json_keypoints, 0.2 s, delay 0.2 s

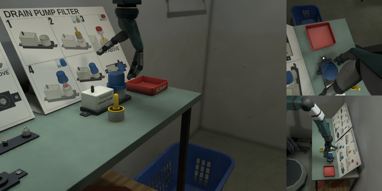R 598 -6 936, 44 41 -80, -58 -55 -60, 96, tips 15 -8 124, 21 102 125, 4 103 125. Base. Camera -42 487 1122, 68 -65 -33, -68 -73 2
{"arm": {"points": [545.0, -55.0, 1031.8, 631.6, 25.8, 970.9, 564.3, -37.3, 901.2], "thumb": [15.2, -8.3, 124.1], "index": [21.1, 102.1, 125.4], "middle": [4.1, 102.6, 125.3]}, "base": [0.0, 0.0, 0.000]}

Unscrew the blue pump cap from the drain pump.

{"arm": {"points": [537.2, -58.5, 1002.0, 616.8, 14.6, 933.2, 564.3, -33.8, 879.2], "thumb": [15.3, 9.2, 124.7], "index": [21.1, 89.1, 126.0], "middle": [4.1, 90.4, 125.3]}, "base": [0.1, 0.0, 0.000]}
